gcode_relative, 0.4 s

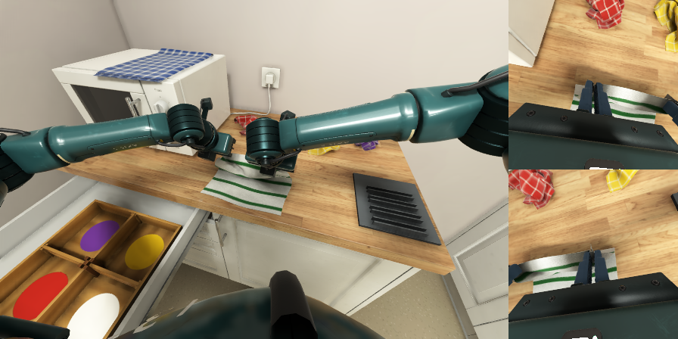R 514 8 245, 62 -12 -78, -19 -98 0, 7. L 549 165 247, 63 -11 -77, -18 -98 -1, 6. Base. Head 8 42. Camera 112 12 587, 73 10 -67, 14 -99 0

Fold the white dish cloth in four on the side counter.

T1 G91 G1 X-21.9 Y4.0 Z-21.9 A-0.8 B-4.7 C0.1 S5.3
T2 G91 G1 X-23.2 Y3.7 Z-20.7 A-0.6 B-4.4 C0.0 S5.2
